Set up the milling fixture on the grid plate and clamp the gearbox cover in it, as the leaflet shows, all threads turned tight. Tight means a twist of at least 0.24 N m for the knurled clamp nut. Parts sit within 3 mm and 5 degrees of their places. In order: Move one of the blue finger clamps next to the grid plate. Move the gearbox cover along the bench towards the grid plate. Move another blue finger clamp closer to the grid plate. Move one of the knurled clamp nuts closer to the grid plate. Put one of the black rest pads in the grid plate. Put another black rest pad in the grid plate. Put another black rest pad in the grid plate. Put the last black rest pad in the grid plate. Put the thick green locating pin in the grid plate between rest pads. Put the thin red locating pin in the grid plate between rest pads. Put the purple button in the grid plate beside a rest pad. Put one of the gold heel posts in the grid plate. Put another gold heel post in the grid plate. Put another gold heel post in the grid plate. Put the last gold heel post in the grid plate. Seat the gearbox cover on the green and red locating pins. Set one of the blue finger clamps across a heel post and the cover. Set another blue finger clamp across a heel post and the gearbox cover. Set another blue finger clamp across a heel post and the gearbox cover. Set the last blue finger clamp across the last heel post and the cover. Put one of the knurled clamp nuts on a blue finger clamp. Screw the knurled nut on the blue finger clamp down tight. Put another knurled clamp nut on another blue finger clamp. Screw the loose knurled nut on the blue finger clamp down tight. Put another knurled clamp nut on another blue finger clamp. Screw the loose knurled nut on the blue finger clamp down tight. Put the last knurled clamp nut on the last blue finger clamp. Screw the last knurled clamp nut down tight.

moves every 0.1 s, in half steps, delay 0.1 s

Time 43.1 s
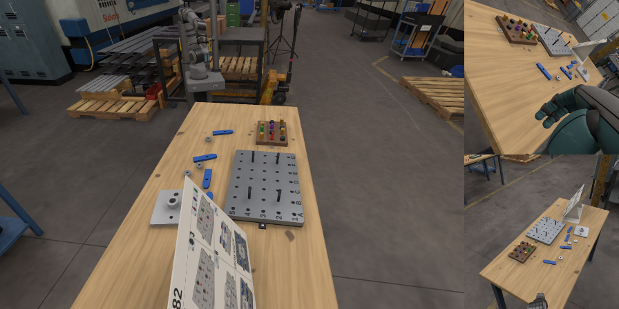C538 R462603611500600500520500402046t512510605i518569606m503568605e421549707

B499518485
B499511490
B500505496
B500504498
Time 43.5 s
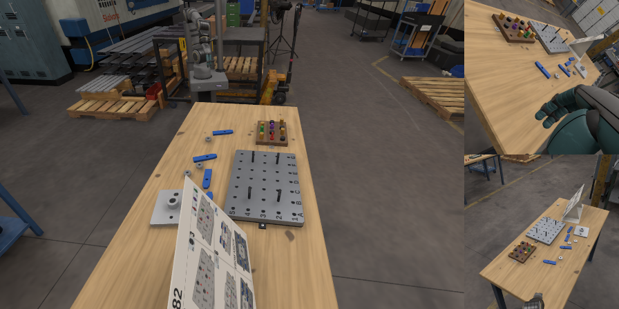C538 R465603612500600500516500401046t512510605i518569606m503568605e429549710

B500507497
B500513494
B500520492
B500526489
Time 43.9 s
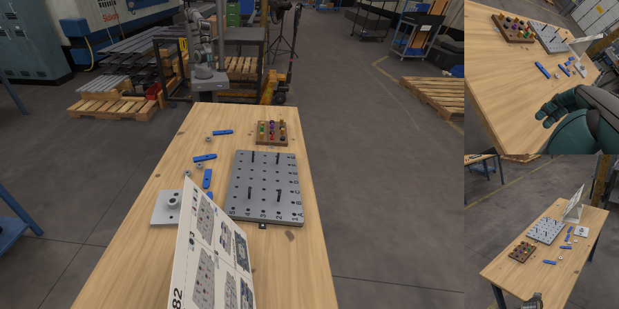C538 R466603612500600500515500401046t512510605i518569606m503568605e432549710

B500532486
B500537484
B500542482
B500547480
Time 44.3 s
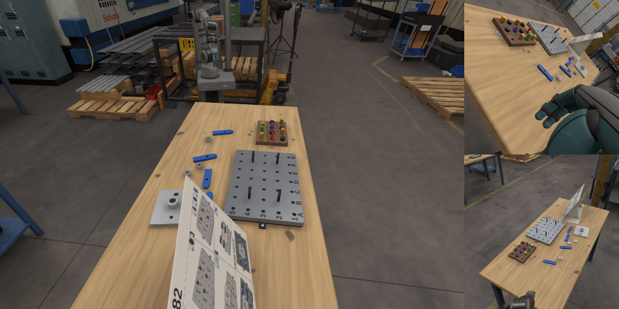C538 R478603613500600500510500400046t512510605i518569606m503568605e449549713

B501552477
B501556475
B501560474
B501563473
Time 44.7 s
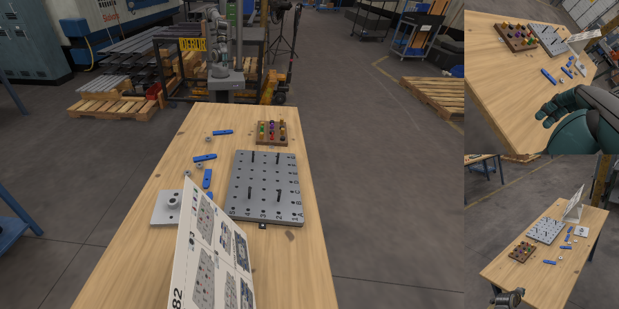C538 R493603614500600500503500400046t512510605i518569606m503568605e472549716

B501567471
B502569470
B502572469
B502574468
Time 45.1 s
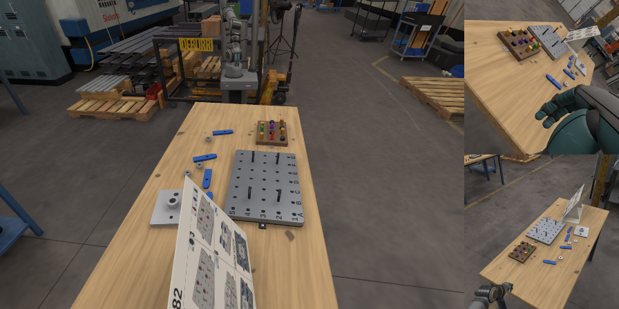C538 R511603613500600500495500400046t512510605i518569606m503568605e493549716

B501575467
B502576467
B502576467
B502576467
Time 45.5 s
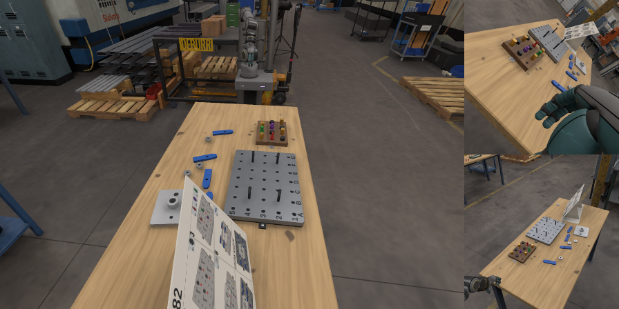C538 R532603611500600500485500401046t512510605i518569606m503568605e524549715

B501575467
B502575467
B502573468
B502571469
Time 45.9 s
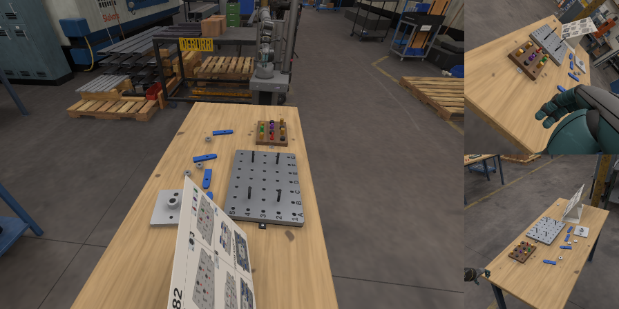C538 R555603605500600500475500403046t512510605i518569606m503568605e563549709

B501568470
B501565472
B501562473
B501559475
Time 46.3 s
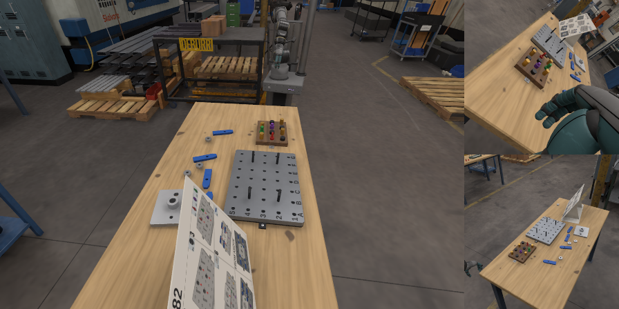C538 R573603599500600500467500406046t512510605i518569606m503568605e589549702

B501554476
B500550478
B500545481
B500540483
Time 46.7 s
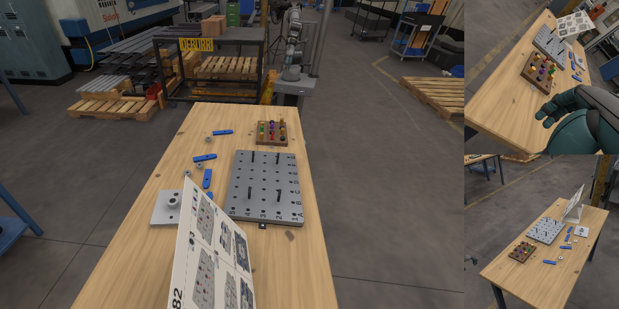C538 R585603594500600500461500408046t512510605i518569606m503568605e605549697

B501534485
B501529487
B500523490
B500517493
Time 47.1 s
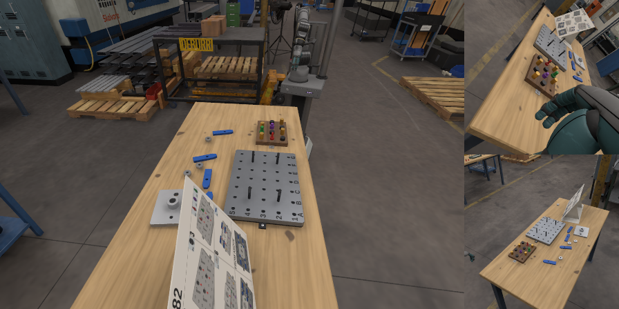C538 R594603590500600500457500410046t512510605i518569606m503568605e619549691

B500511495
B500505497
B499504497
B499507493
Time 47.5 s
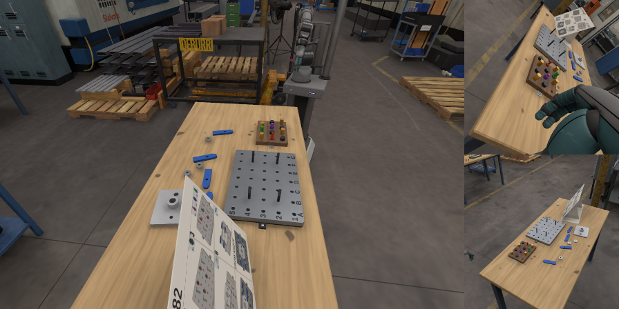C538 R596603589500600500456500410046t512510605i518569606m503568605e623549689

B499514487
B499521481
B499528475
B499534469
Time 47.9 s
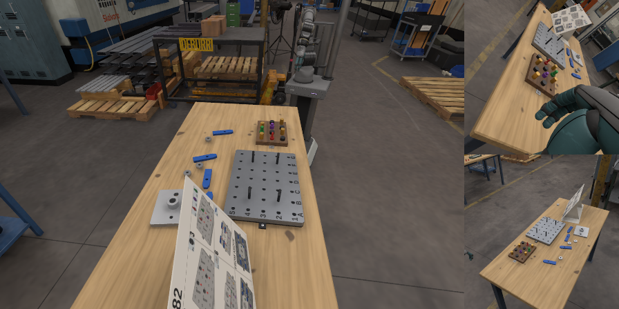C538 R598603588500600500452500412046t512510605i518569606m503568605e628549688

B499540463
B499545458
B499550453
B499555449
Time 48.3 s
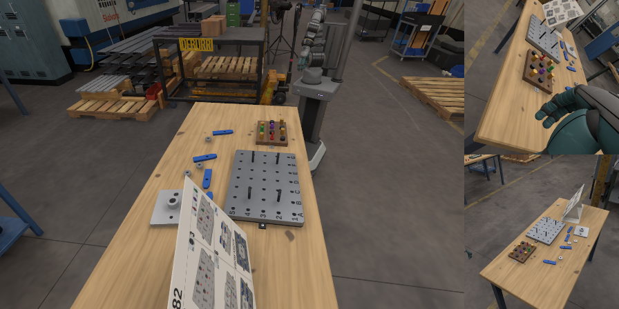C538 R602603586500600500443500418046t512510605i518569606m503568605e643549682

B499559445
B499563441
B499567438
B499570435
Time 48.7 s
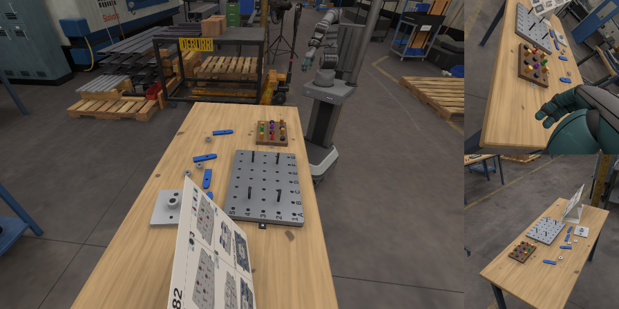C538 R608603581500600500430500429046t512510605i518569606m503568605e664549669

B500572433
B500574431
B500575430
B500575430
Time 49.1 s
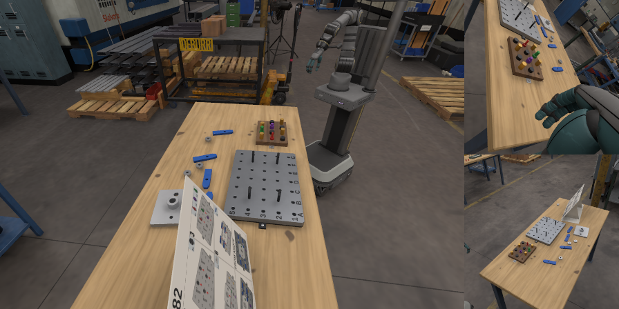C538 R616603573500600500416500446046t512510605i518569606m503568605e691549645

B500575430
B500575431
B500574432
B500571433
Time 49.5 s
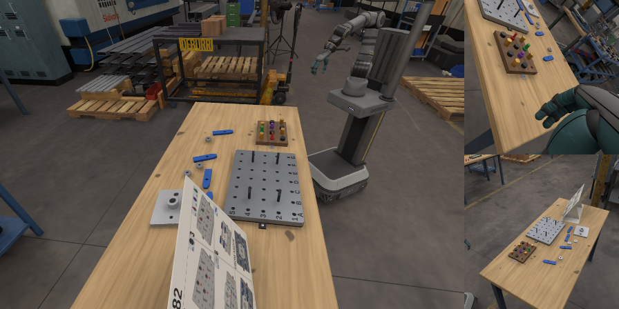C538 R620603566500600500408500462046t512510605i518569606m503568605e705549626

B499569435
B499566438
B499563442
B499559445
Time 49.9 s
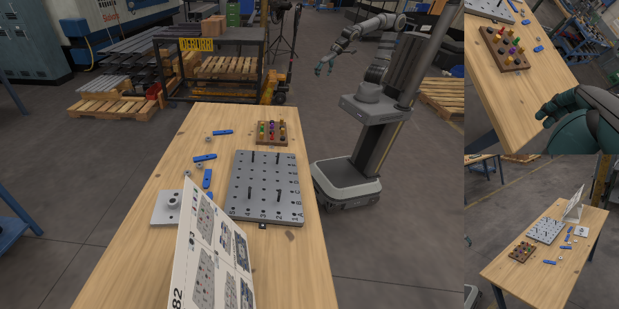C538 R623603558500600500402500480046t512510605i518569606m503568605e718549600

B499555449
B499550454
B499544459
B499538464
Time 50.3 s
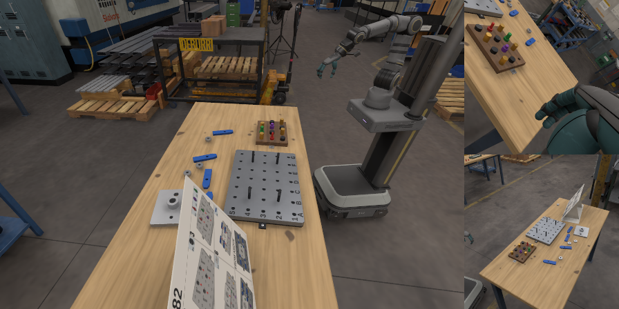C538 R624603551500600500400500494046t512510605i518569606m503568605e725549578

B499532469
B499527475
B499520481
B499514487
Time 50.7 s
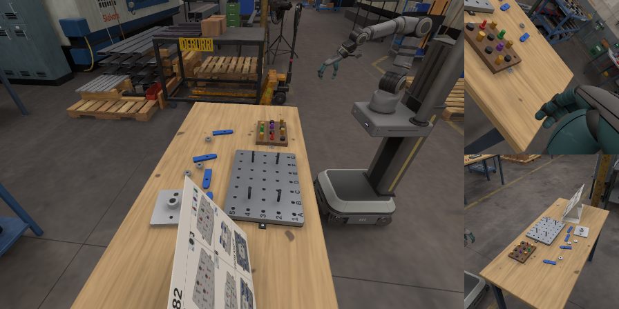C538 R624603547500600500400500503046t512510605i518569606m503568605e727549564

B499507494
B500504498
B502507500
B505515499
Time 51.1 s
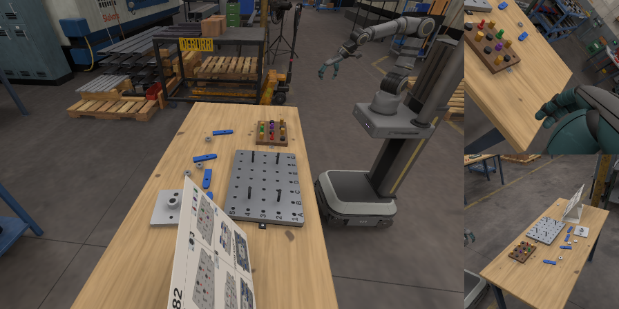C538 R624603546500600500400500505046t512510605i518569606m503568605e727549560

B507523498
B510531498
B512538498
B513544497
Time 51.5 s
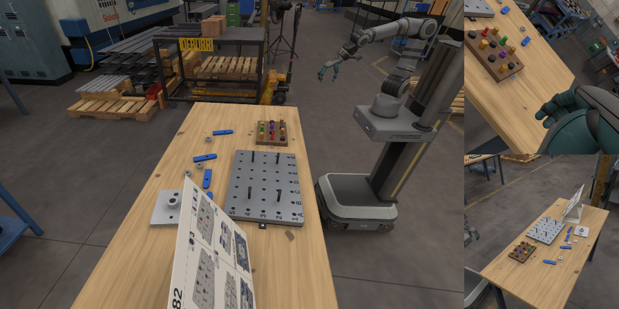C538 R620603536500600500400500505046t512510605i518569606m503568605e724549552

B515550496
B517555496
B518560496
B519564495
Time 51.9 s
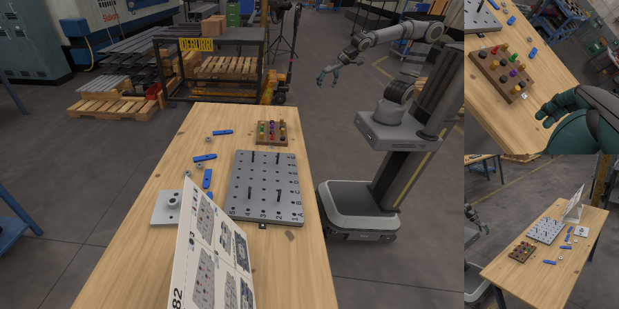C538 R611603513500600500400500506046t512510605i518569606m503568605e715549525

B520567495
B521569495
B521570495
B522570495
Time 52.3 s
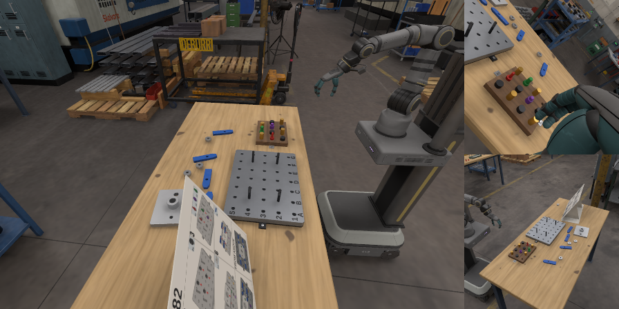C538 R602603490500600500400500508046t512510605i518569606m503568605e707549504

B521569495
B521568495
B520566495
B519563495
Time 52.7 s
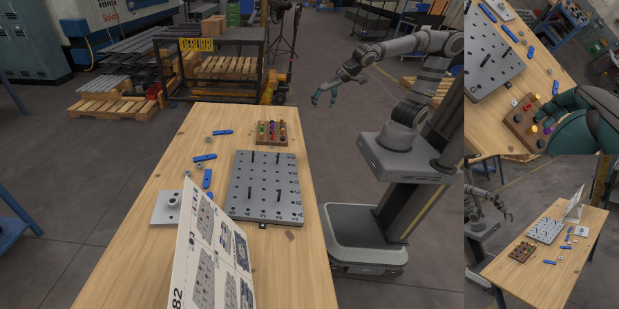C538 R591603463500600500400500509046t512510605i518569606m503568605e696549476

B518559495
B517554496
B515549497
B513543497
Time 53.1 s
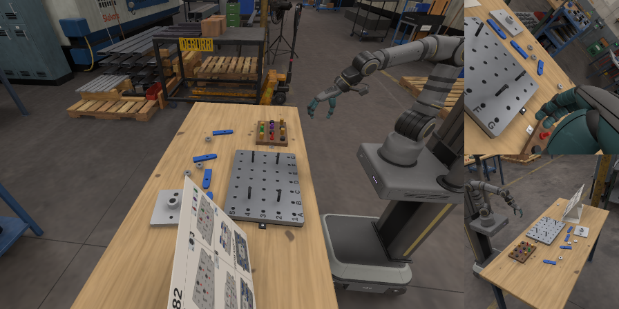C538 R581603441500600500401500511046t512510605i518569606m503568605e686549452

B511536497
B508529498
B506521498
B504513499
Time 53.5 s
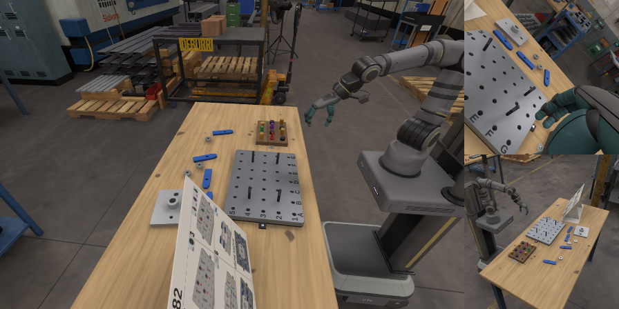C538 R575603427500600500401500511046t512510605i518569606m503568605e680549436

B502506500
hold
hold
hold
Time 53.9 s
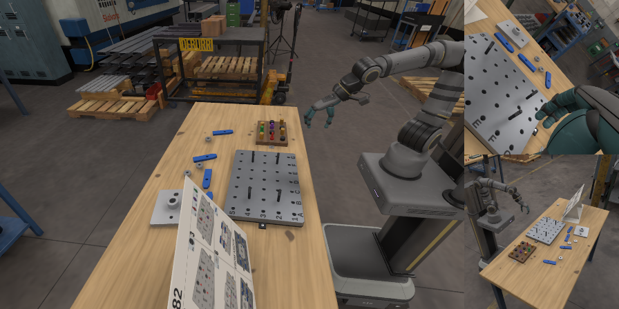C538 R574603425500600500401500511046t512510605i518569606m503568605e678549433

hold
R495506518500504500500t500503500i500499500m500498500
R492514539500510500500t500506500i500496500m500495500
R487528569500518500500
R483536591500524500500i500495500m500496500
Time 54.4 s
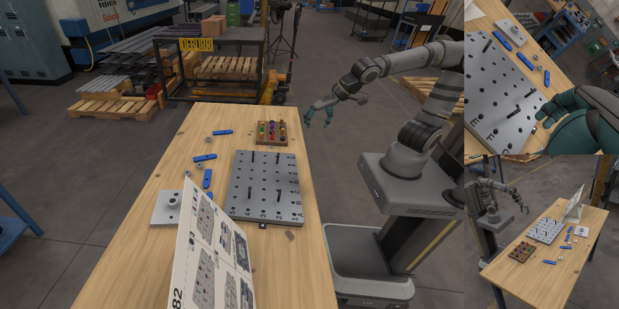C538 R574603428500600500401500513043t512512605i518568606m503566605e678549433

R480544609500528500500t500503499i500497499
R477546621500530500500t501508499i500494499m500497500
R478548625500530500500t501500500i500499500m501500500
R477550626500532500500t500498500
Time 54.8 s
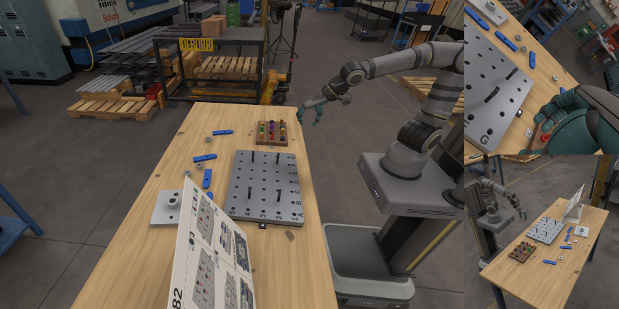C538 R571610444500600500404500528032t513518604i518562605m503562605e673548430

R477550626501532501500m500501500
R477550626503532500500
R477550626503532500500
R478552625503532500500
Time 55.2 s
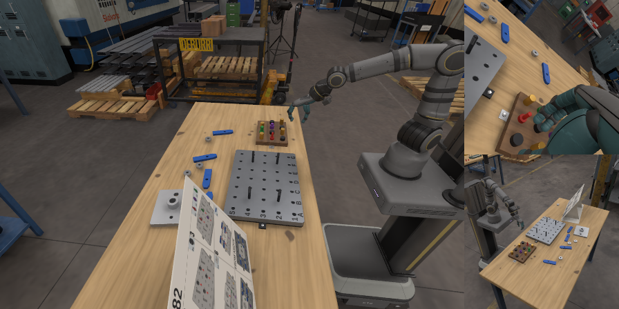C538 R567618465500600499410501545034t513516604i518562606m503563605e660547426

R478560622501532501500
R479566616501532501500
R482578605500530500500
R483586591500530500500
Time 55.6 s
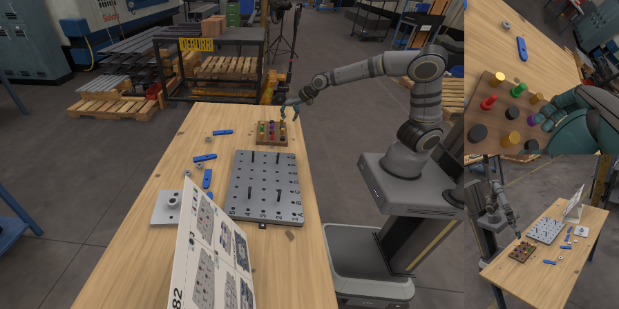C538 R563628485500600500420500560034t513516604i518563606m503563605e642552425

R488586567500526500500
R492578542501522501500
R496564520
R498548507501508501500
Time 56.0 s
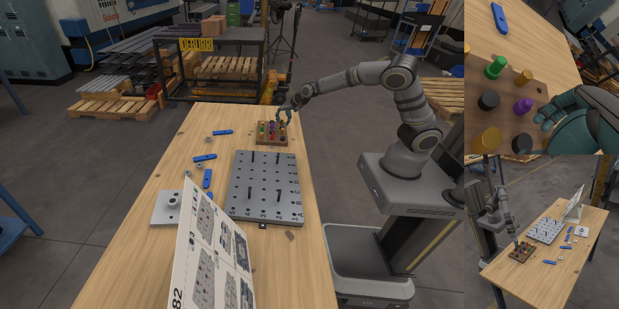C538 R561643498501600500432501573034t513516604i518563606m503563605e627561430

R500530503
hold
R500506500
hold
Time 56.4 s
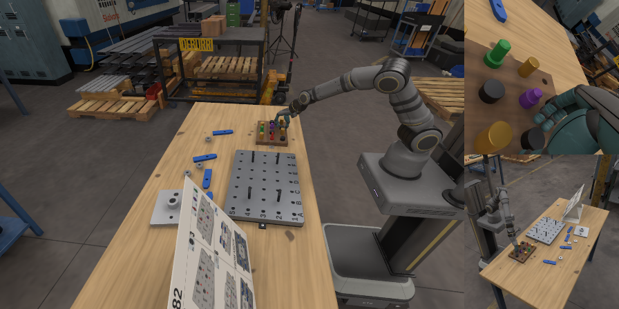C538 R561648499500600500433500574034t513516604i518563606m503563605e626562431

hold
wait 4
R500500497
hold
hold
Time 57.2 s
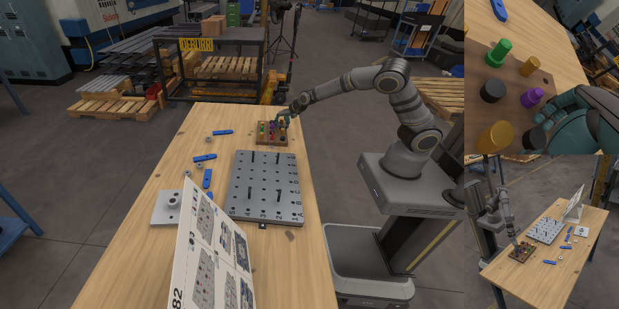C538 R561648499500600500433500574034t513516604i518563606m503563605e626562431

hold
hold
R501500504
R503500506t500503500i500496500m500497500
Rt500505500i500493500m500495500
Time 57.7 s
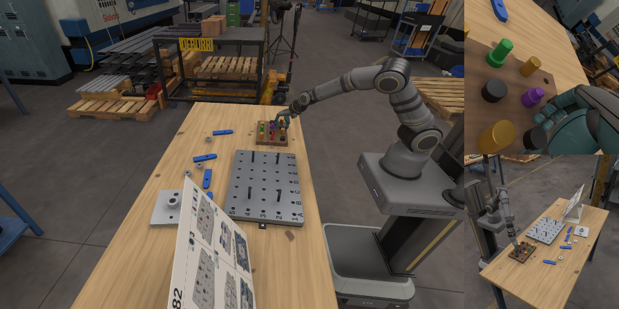C538 R561648499500600500433500574034t513516604i518563606m503563605e626562431

Rm500495500
Rt500504500i500493499m500495500
Rt500504500i500493499m500495500
Ri500494500m500495500
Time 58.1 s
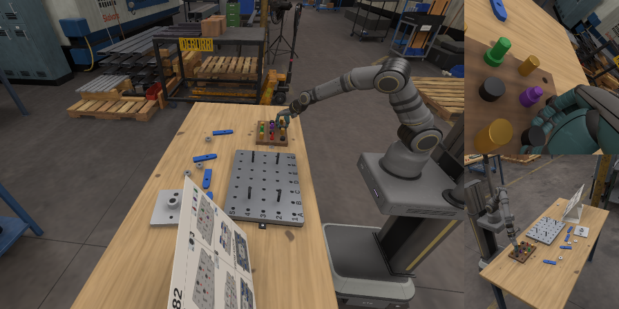C538 R561648499500600500433500574021t513521604i518554605m503556605e626562431

Rt500499500i500501500m500495500
Ri500501500m500495500
R500500500m500494500
Rt500505499i500495499m500499499
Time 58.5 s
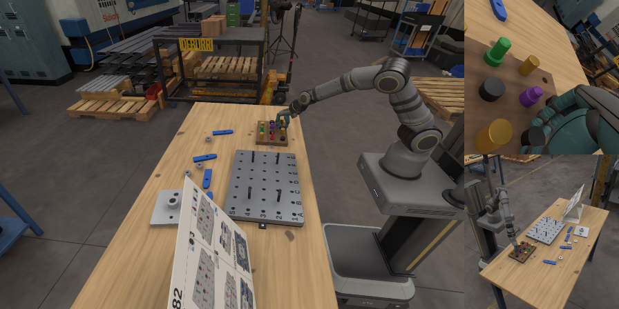C538 R561648499500600500433500574020t513520604i518554606m503552606e626562431

Rt501510498i499492498m500498498
Rt501513497i499491497m500497497
R500496500t501509498i499493498
R500482500m501497499
R500462500
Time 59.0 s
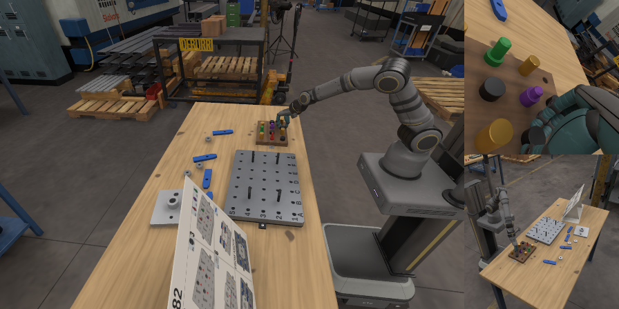C538 R561648499500600500433500574017t513522604i517552605m503551605e626562431

R499438493500494500500t500508498
R497420481500488500500
R490412453500480500500
R484414423500476500500
